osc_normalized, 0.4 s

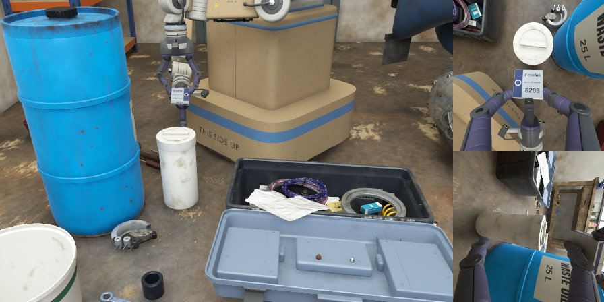R 426 43 210, 56 75 -34, 20 27 94, 126, tips 0 -75 146, 0 70 148. L 434 54 311, 7 9 -99, 80 -60 0, 43, tips 0 29 146, 0 -30 146. Camera 1055 946 684, -59 -66 -47, -74 67 -2

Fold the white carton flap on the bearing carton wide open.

[0.007, 0.009, 0.026, 0.000, 0.000, 0.000, -1.00, 0.000, 0.000, 0.000, 0.000, 0.016, -0.007, 0.000, 0.000, 0.000, 0.000, 0.000, 0.000, 0.56, 0.000, 0.000, 0.000, 0.000, 0.000, 0.000]
